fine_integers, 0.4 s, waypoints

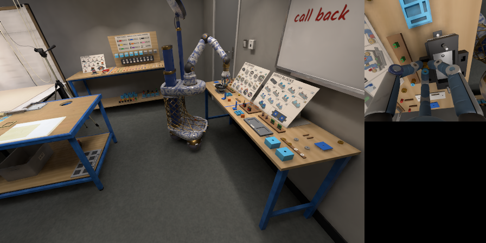R 442 19 800, 0 2 -100, -94 34 0, 11, tips 0 -14 146, 12 7 146, -11 6 146. Base. Camera 429 -1674 1392, -25 81 -53, 97 24 -9
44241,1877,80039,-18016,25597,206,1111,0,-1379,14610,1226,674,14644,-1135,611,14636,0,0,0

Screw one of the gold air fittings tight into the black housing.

44234,1888,79917,-18085,25586,265,1163,0,-1496,14620,1333,676,14648,-1250,623,14651,-13,24,0
